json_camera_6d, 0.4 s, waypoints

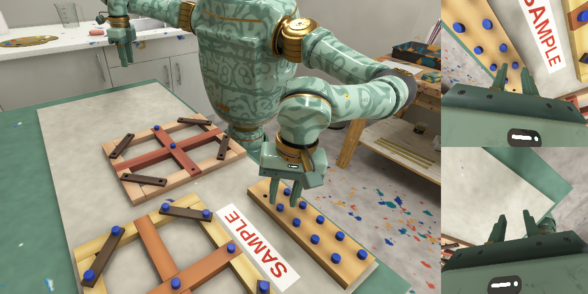R -343 -315 938, -2 80 60, 18 -59 79, 36. L 127 104 518, -1 80 60, -98 -12 14, 30. Base. Camera 454, 1 -80 -60
{"right": {"position": [-0.343, -0.315, 0.938], "rotation": [-0.984, -0.121, 0.128, 0.175, -0.588, 0.790], "gripper": 0.036}, "left": {"position": [0.127, 0.104, 0.518], "rotation": [-0.178, 0.586, -0.791, -0.984, -0.116, 0.135], "gripper": 0.030}, "base": [0.000, 0.000, 0.000]}

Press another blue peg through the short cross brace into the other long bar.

{"right": {"position": [-0.343, -0.315, 0.938], "rotation": [-0.984, -0.121, 0.130, 0.176, -0.587, 0.790], "gripper": 0.036}, "left": {"position": [0.127, 0.107, 0.519], "rotation": [-0.177, 0.583, -0.793, -0.984, -0.115, 0.136], "gripper": 0.030}, "base": [0.000, 0.000, 0.000]}
